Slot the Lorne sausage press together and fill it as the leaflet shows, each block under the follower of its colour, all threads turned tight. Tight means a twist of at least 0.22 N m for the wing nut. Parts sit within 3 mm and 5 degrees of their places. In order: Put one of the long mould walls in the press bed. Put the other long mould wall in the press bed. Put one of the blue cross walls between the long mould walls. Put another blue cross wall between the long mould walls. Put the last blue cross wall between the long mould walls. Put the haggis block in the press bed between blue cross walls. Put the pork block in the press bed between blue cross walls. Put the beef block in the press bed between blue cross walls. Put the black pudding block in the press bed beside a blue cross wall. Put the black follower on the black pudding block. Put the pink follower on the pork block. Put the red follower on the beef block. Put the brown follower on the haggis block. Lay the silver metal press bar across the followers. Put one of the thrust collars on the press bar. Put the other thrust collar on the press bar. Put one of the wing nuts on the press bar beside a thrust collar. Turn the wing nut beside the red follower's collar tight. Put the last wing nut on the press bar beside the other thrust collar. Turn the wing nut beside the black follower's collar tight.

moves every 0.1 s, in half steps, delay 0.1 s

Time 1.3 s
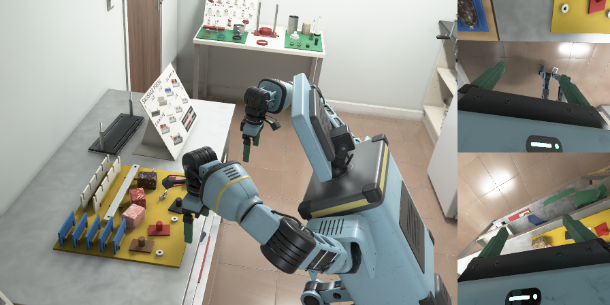C533 R538732609500600499464499407110e591697662 L492724497499600500535500594110e543685441

hold
R500496500 L500496500
R500490500e492508503 L500490500e504486502
R501480498e486510502 L502480501e508472502
R500472500e488500501 L502470501e510464503
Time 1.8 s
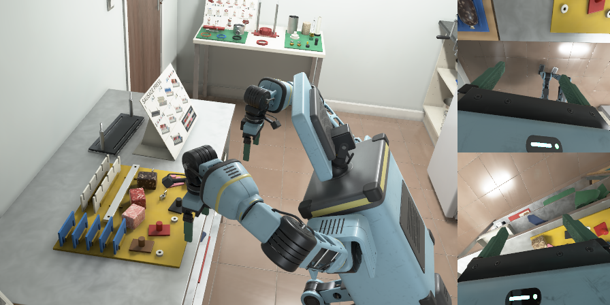C533 R538730609500600499465499407110e590698662 L492722497499600500535500593110e543684442

R502464501e490490497 L501462498e509460504
R502454501e491484496 L501456498e509456504
R501450498e492478494 L500452500e508454506
R498454499e494474495 L500454500e508454506
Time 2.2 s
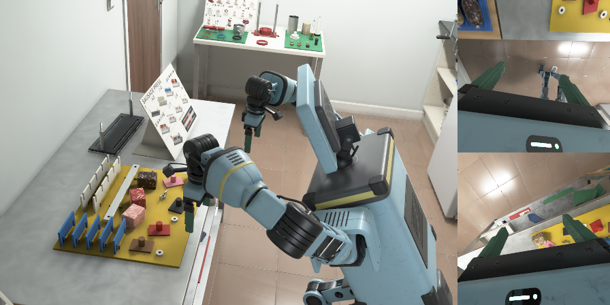C533 R538721609500600499464499407110e588696661 L492713497499600500535500594110e545675443

R500460500502500501500e496474496 L500458500e507456504
R500458500e497472496 L500456500501500503500e507456504
R500460500e500470496 L500460500e505458503
R501460498e500470496 L500460500e504458504
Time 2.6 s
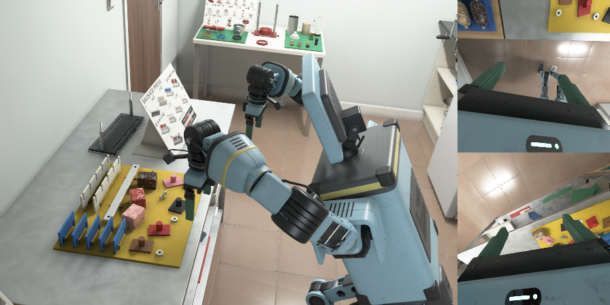C533 R538711609499600500464500407110e587690660 L492703497498600500535500593110e547665444

R500460500e500470496 L500460500e504458504
R500462500e502470496 L500462500e503460504
R500460500e502468496 L500460500e504458504
R500458500499500502500e502466496 L500458500e504456504
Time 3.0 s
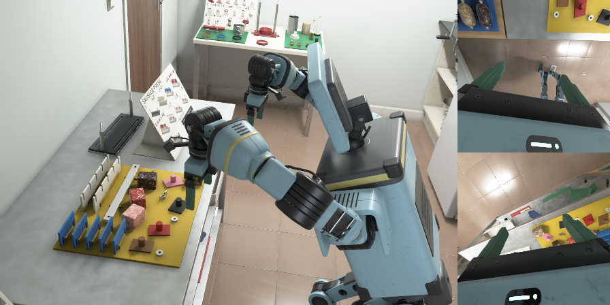C533 R538702609499600500465500407110e587683659 L492694497498600500536500593110e548656444

R500456500e503464495 L501456498e507454504
R502458501e503464495 L500458500e507456504
R503462499e503464495 L502460501e505456503
R501456498e506458492 L503456499e508452502
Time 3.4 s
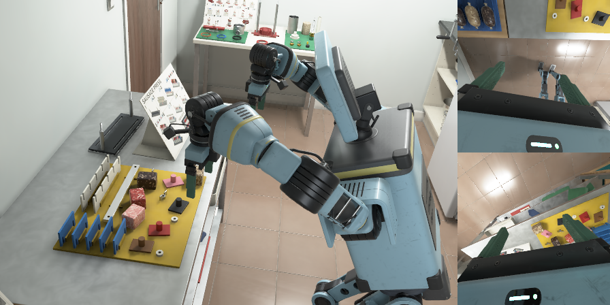C533 R539693609499600500465499407110e587675658 L492684497498600500535500594110e549646446

R500454500502500501500e506456492 L501454498e510450503
R502458501e509458491 L500456500e509450504
R501458498e509458491 L500456500501500503500e511450505
R501458498e510458489 L500460500e512452504
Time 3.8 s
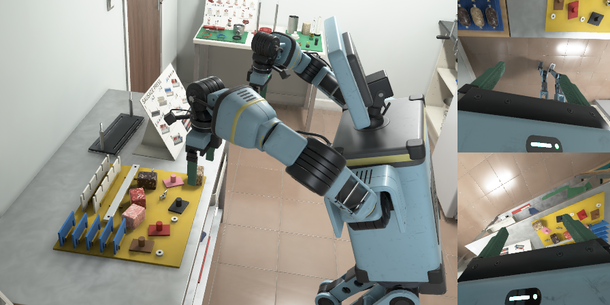C533 R539682608498600500464500407110e589665656 L493674497497600500536500593110e551635447

R500460500e512460488 L503460499500500500500e508454506
R500456500e515456487 L500456500e511452510
R500462500e516460486 L499462502e510454512
R499470502e517464484 L499470502e509460513
